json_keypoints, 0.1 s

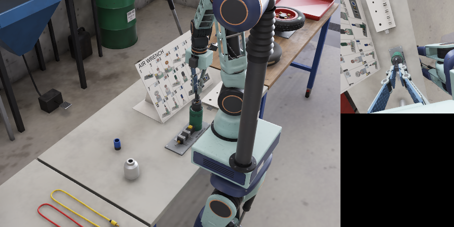R 282 -178 1045, 1 1 -100, -100 2 -1, 12. Base. Camera -408 1020 2029, 44 -64 -63, -83 -56 -1
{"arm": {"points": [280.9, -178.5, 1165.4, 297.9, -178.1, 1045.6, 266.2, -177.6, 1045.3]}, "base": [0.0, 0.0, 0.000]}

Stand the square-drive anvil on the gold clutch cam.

{"arm": {"points": [280.8, -178.4, 1163.4, 292.0, -178.0, 1043.6, 272.0, -177.7, 1043.3]}}
